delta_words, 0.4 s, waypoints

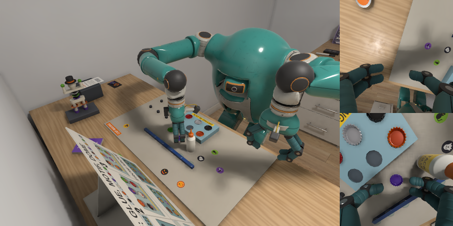R 4 527 576, 1 100 1, 8 1 -100, 48, tips 0 -33 130, 12 32 131, -12 32 131. L 259 439 391, 0 100 0, -82 0 58, 48, tips 0 33 130, 12 -32 131, -12 -32 131. Base. Camera 557, -3 59 81, 100 5 0

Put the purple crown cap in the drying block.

R down 17 away 1 tipaway 0 close 9t500507500i500492500m500492500 L up 1 cw 1 open 1t500501502i500500500m500500500 B500500500
